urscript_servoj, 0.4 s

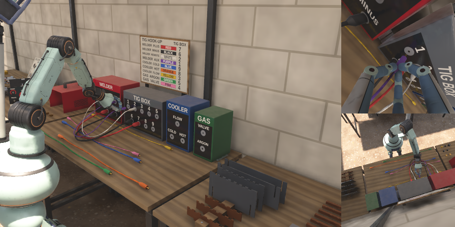R joints -24 29 111 59 -29 17, 602 169 156, 78 -7 -62, 26 -86 43, 6, tips 0 -11 145, 9 5 145, -11 7 146. Torso joints 276. Base. Camera -529 -1393 782, 68 66 -33, 70 -71 1
servoj([-0.4122, 0.5030, 1.9362, 1.0299, -0.4981, 0.3023])
rq_move(243)
set_thumb([0.000, -0.011, 0.145])
set_index([0.009, 0.005, 0.145])
set_middle([-0.011, 0.007, 0.146])
set_torso([0.276])
set_base([0.000, 0.000, 0.0000])

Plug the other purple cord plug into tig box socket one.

servoj([-0.4117, 0.5025, 1.9382, 1.0241, -0.4996, 0.3091])
rq_move(255)
set_thumb([-0.001, -0.003, 0.141])
set_index([0.009, 0.004, 0.145])
set_middle([-0.003, -0.003, 0.140])
set_base([0.000, 0.000, -0.0002])
